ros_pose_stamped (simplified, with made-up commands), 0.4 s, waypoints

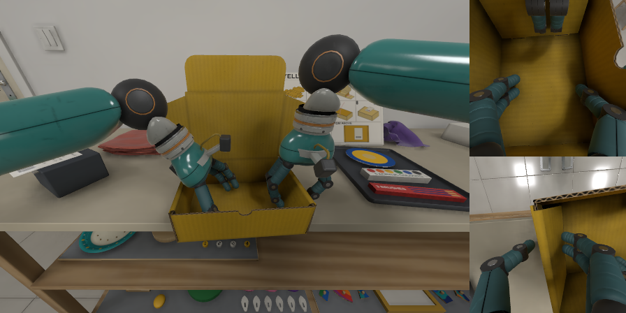R 445 -122 833, 0 2 -100, 2 100 2, 42, tips 0 -29 145, 12 29 147, -12 30 147. L 446 12 822, 3 -54 -84, -100 3 -6, 89, tips 0 53 145, 12 -51 147, -12 -54 146. Base. Head 0 28. Camera 198 0 1060, 88 0 -47, 0 -100 0
right_pose: {position: {x: 0.4450, y: -0.1224, z: 0.8334}, orientation: {x: 0.009, y: 1.000, z: 0.009, w: 0.001}}
right_gripper: {position: 0.0416}
right_thumb: {thumb_x: 0.0000, thumb_y: -0.0291, thumb_z: 0.1455}
right_index: {index_x: 0.0115, index_y: 0.0288, index_z: 0.1466}
right_middle: {middle_x: -0.0115, middle_y: 0.0304, middle_z: 0.1472}
left_pose: {position: {x: 0.4462, y: 0.0122, z: 0.8217}, orientation: {x: 0.661, y: -0.695, z: 0.215, w: 0.182}}
left_gripper: {position: 0.0886}
left_thumb: {thumb_x: 0.0000, thumb_y: 0.0533, thumb_z: 0.1452}
left_index: {index_x: 0.0115, index_y: -0.0511, index_z: 0.1466}
left_middle: {middle_x: -0.0115, middle_y: -0.0538, middle_z: 0.1461}
base: {forward: 0.0000, left: 0.0000, turn_left: 0.000}
head: {pan: -0.001, tilt: 0.487}

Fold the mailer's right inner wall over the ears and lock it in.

right_pose: {position: {x: 0.4444, y: -0.1238, z: 0.8282}, orientation: {x: 0.009, y: 1.000, z: 0.009, w: -0.001}}
right_gripper: {position: 0.0334}
right_thumb: {thumb_x: 0.0000, thumb_y: -0.0206, thumb_z: 0.1454}
right_index: {index_x: 0.0115, index_y: 0.0289, index_z: 0.1466}
right_middle: {middle_x: -0.0115, middle_y: 0.0295, middle_z: 0.1471}
left_pose: {position: {x: 0.4449, y: 0.0144, z: 0.8068}, orientation: {x: 0.661, y: -0.699, z: 0.215, w: 0.170}}
left_gripper: {position: 0.0877}
left_thumb: {thumb_x: 0.0000, thumb_y: 0.0532, thumb_z: 0.1461}
left_index: {index_x: 0.0115, index_y: -0.0518, index_z: 0.1465}
left_middle: {middle_x: -0.0115, middle_y: -0.0517, middle_z: 0.1464}
